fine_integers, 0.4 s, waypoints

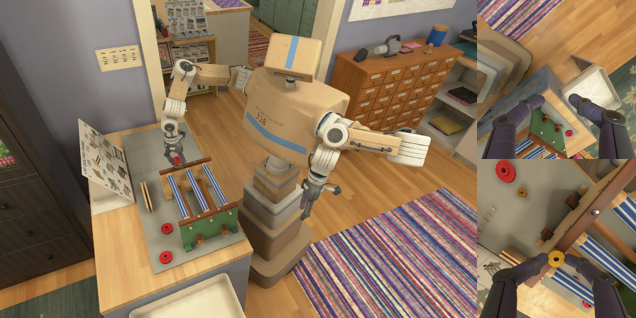R 464 -232 202, 0 0 -100, -33 94 0, 21, tips 0 -19 146, 0 18 147. L 319 354 318, 17 0 -99, 79 60 13, 34, tips 0 26 146, 0 -25 147. Base. Camera 899 618 1116, -51 -52 -69, -74 68 3
46355,-23201,20224,-5242,30969,0,2103,0,-1935,14557,0,1828,14666,31926,35401,31844,13349,26704,1115,3447,0,2609,14589,0,-2498,14657,0,0,0

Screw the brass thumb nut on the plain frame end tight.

46291,-23222,20303,1803,31369,13,655,0,-367,13955,0,-534,13551,31917,35396,31872,13410,26646,986,3445,0,2608,14587,0,-2484,14659,-3,-1,1
